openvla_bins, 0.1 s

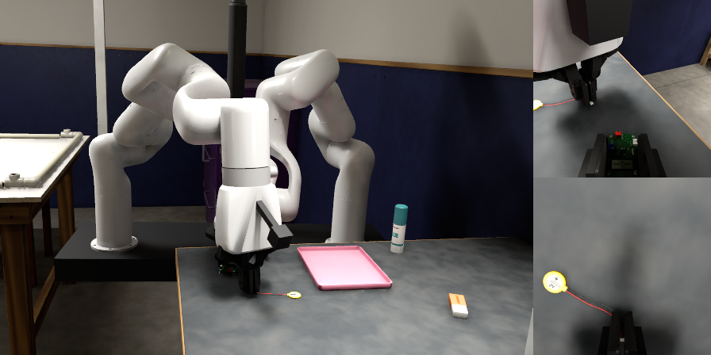R -28 158 821, 2 99 12, -85 9 -53, 3. L -61 137 925, -19 57 -80, -98 -9 17, 29. Camera 381, 4 -97 -24

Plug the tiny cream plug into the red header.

123 124 137 128 138 128 0 126 127 131 127 113 124 1
